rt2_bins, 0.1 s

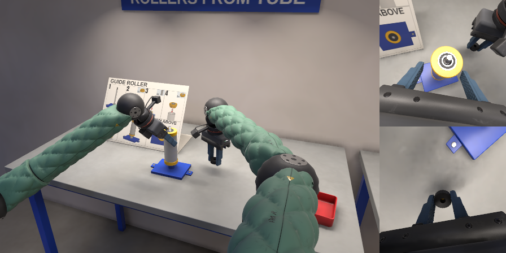R 1007 114 49, 0 0 -100, 40 92 0, 32. L 917 272 145, 59 -23 -77, -36 -93 0, 78. Base. Camera 128 -257 633, 80 43 -42, 47 -88 -1

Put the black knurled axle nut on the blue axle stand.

0 125 133 146 128 128 139 195 118 136 139 130 135 128 74 128 128 128
